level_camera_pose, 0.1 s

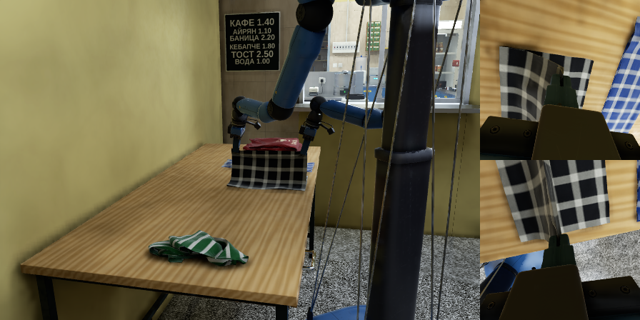R 281 400 1717, -24 96 17, 25 -11 96, 3. L -27 401 1798, -12 97 23, 24 -20 95, 2. Base. Camera 1359, 0 25 97, 100 2 0
R570600679476596517525489596003 L493600699488597523524480595002 B500500500

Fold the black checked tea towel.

R572607686478596517525488596000 L495608706488597523524480595000
